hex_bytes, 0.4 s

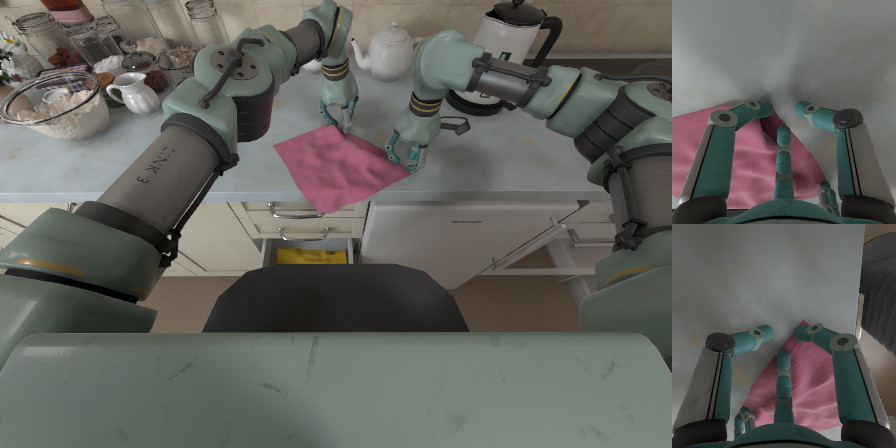R 177 460 447, 3 100 3, -69 4 -72, 29, tips 0 -23 147, 19 11 146, -20 11 146. L 19 458 590, 12 98 13, 65 -18 73, 29, tips 0 23 147, 19 -11 146, -19 -11 146. Base. Head 0 60. Camera 1385, 0 87 50, 100 0 0

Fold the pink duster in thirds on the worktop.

7FF804809800800800C8180080080080C8098018008008007E87C480F84080C7E2C98800800800800800800800800800800800800800800
